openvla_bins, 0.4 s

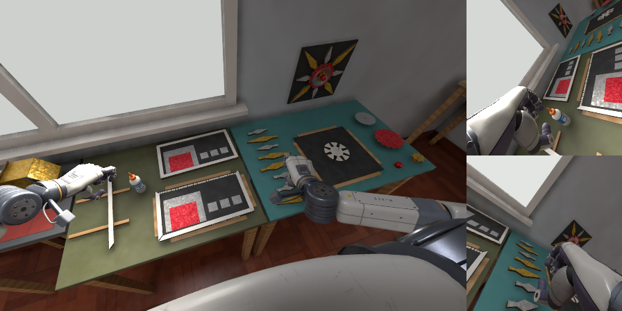R 183 57 663, -2 24 97, -5 -97 24, 15, tips 17 26 106, 17 68 108, 7 43 74, -10 41 66, -21 39 59. L -398 98 610, 2 40 92, -42 84 -35, 15, tips 17 -26 106, 17 -68 107, 7 -43 74, -9 -40 66, -21 -39 59. Base. Camera 726, 0 -62 -78

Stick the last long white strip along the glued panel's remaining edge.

128 128 128 128 128 128 40 128 128 128 128 128 128 128 128 128 128 128 128 128 128 128 119 109 166 122 99 50 40 128 128 128 128 128 128 128 128 128 128 128 128 128 128 128 128 128 128
